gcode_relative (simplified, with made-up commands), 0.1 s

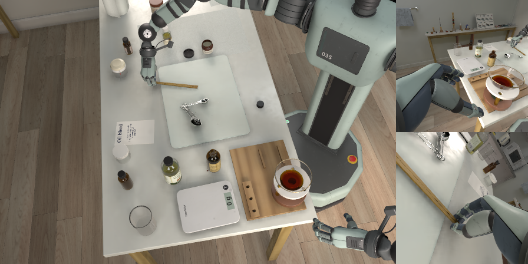R 405 -597 19, 1 0 -100, 85 52 1, 5, tips 13 29 105, 20 46 106, 6 46 106, -8 36 47. L 556 233 198, -47 -56 -68, -76 65 0, 72, tips 13 3 105, 18 -82 105, 3 -82 106, -10 -82 102. Base. Camera 977 201 1196, -36 -37 -86, -63 78 -7

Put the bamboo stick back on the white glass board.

T1 G91 G1 X0.0 Y0.8 Z-0.2 A0.0 B0.0 C0.0 S0.0
T2 G91 G1 X0.0 Y0.0 Z0.0 A0.0 B0.0 C0.0 S72.5
